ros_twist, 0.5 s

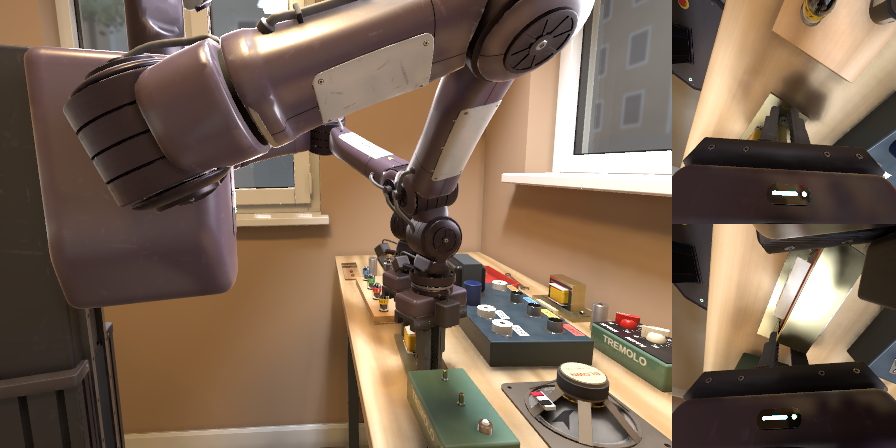R 428 -80 24, -1 0 -100, 98 20 -1, 15. L 462 39 23, 0 0 -100, 98 20 0, 15. Base. Camera 120 -562 338, 30 94 -15, 95 -31 -2

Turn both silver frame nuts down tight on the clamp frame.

right_twist: {linear: {x: -0.002, y: -0.001, z: -0.001}, angular: {x: -0.01, y: -0.01, z: -0.14}}
right_gripper: {position: 0.000}
left_twist: {linear: {x: 0.002, y: 0.000, z: 0.001}, angular: {x: 0.00, y: 0.00, z: -0.14}}
left_gripper: {position: 0.000}
cmd_vel: {linear: {x: 0.000, y: 0.000}, angular: {z: 0.000}}
